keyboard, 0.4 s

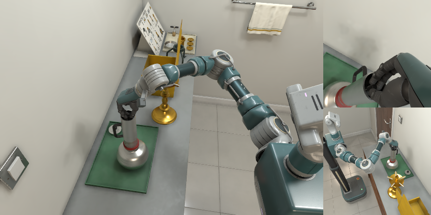R -112 666 618, 1 100 0, -97 1 24, 4, tips 15 37 124, 23 57 125, 6 55 125, -10 43 57, -22 41 52. Base. Camera 992, 2 71 71, 100 -3 0

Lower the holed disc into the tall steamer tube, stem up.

> r3 s1 thumb 0 -7 2 index 0 5 1 middle 0 2 0
